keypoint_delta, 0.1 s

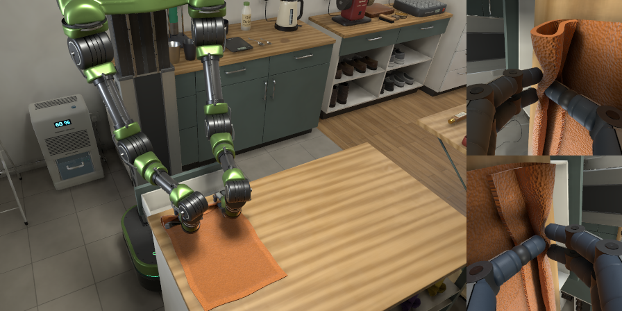R -173 1067 983, -38 56 74, -25 -83 50, 0, tips 0 -8 143, 12 9 145, -12 9 145. L -29 1068 1053, -37 57 74, 26 82 -51, 3, tips 0 9 143, 12 -10 146, -12 -12 146. Base. Camera 1901, 1 62 78, 100 -2 0

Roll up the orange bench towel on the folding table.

R503497494502504497502504498t500502499i500498499m500498499 L502497496501500499503508495t500497499i500505498m500506498 B500500500
